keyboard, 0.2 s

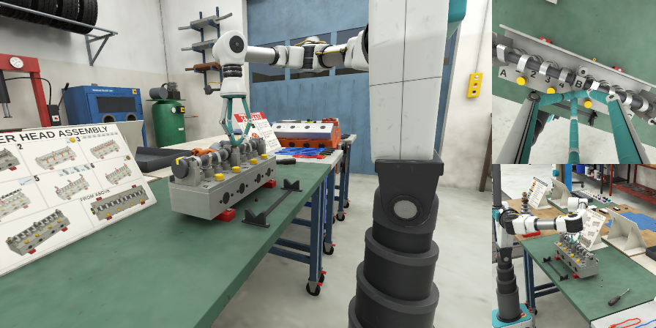R -40 112 779, -1 100 0, 62 1 78, 0, tips 0 -4 198, 6 3 198, -5 3 198. Base. Camera 1083, -1 23 97, 100 4 0

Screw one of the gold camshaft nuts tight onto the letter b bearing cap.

> e24 z2 thumb 0 2 0 index -3 -2 -1 middle 3 -1 -1
